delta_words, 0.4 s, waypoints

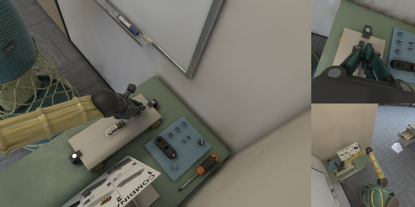R 0 738 384, 44 82 37, 64 0 -76, 7. Base. Camera 1595, 8 87 49, 100 -10 0

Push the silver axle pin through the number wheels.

R left 5 down 2 near 4 tipaway 0 close 6 B500500500
